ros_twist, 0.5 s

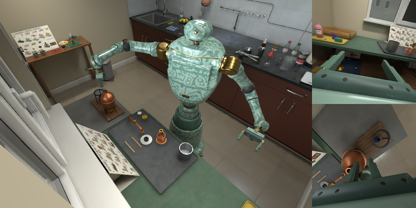R 393 -617 267, 7 -8 -99, -71 -70 1, 29. L 290 497 86, 95 -31 -7, -31 -95 -5, 110. Base. Camera 1117 285 1058, -63 -36 -69, -48 88 -2

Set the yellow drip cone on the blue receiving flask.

right_twist: {linear: {x: 0.034, y: 0.227, z: 0.004}, angular: {x: 0.02, y: 0.04, z: 0.47}}
right_gripper: {position: 0.056}
left_twist: {linear: {x: 0.000, y: 0.000, z: 0.000}, angular: {x: 0.00, y: 0.00, z: 0.00}}
left_gripper: {position: 0.110}
cmd_vel: {linear: {x: 0.000, y: 0.000}, angular: {z: 0.000}}
